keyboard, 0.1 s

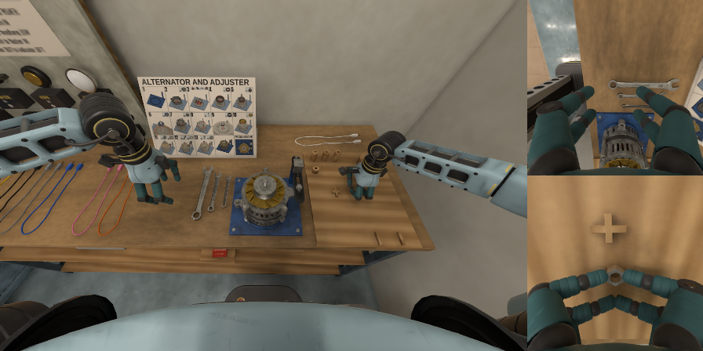R 328 568 340, 2 100 0, 2 0 100, 14, tips 19 -15 108, 19 16 108, -19 6 108, -19 -6 108. L -258 415 253, 0 100 0, 1 0 100, 55, tips 19 35 132, 19 -36 131, -19 -35 131, -19 35 131. Base. Head 0 54. Camera 578, 0 81 58, 100 0 0

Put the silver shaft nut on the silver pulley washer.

R> a1 r4 x14 L> x1
